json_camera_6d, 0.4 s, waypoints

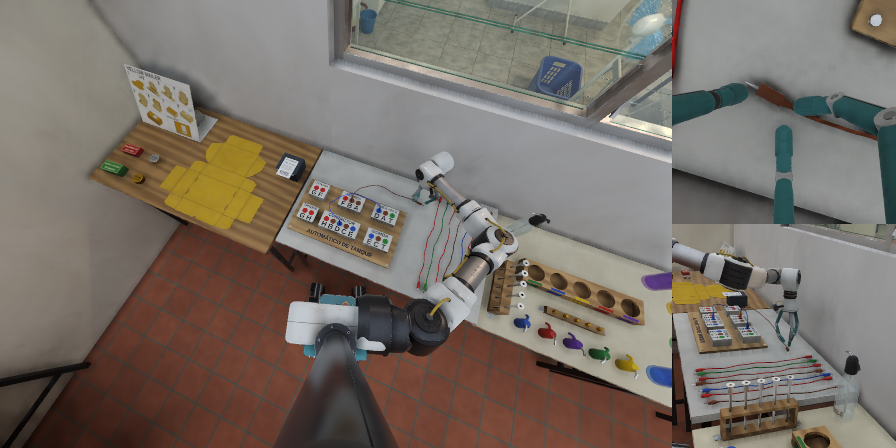R 424 -129 1189, 4 38 93, -84 -48 23, 35, tips 0 -40 200, 14 8 199, -13 8 200. Base. Camera 1107, -1 -36 -93
{"arm": {"position": [0.424, -0.129, 1.189], "rotation": [-0.535, 0.790, -0.299, -0.844, -0.484, 0.231], "gripper": 0.035, "thumb": [0.000, -0.040, 0.200], "index": [0.014, 0.008, 0.199], "middle": [-0.013, 0.008, 0.200]}, "base": [0.000, 0.000, 0.000]}

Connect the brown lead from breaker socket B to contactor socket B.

{"arm": {"position": [0.426, -0.117, 1.217], "rotation": [-0.545, 0.784, -0.297, -0.837, -0.490, 0.241], "gripper": 0.035, "thumb": [0.000, -0.040, 0.200], "index": [0.014, 0.008, 0.200], "middle": [-0.013, 0.008, 0.200]}, "base": [0.000, 0.000, 0.000]}
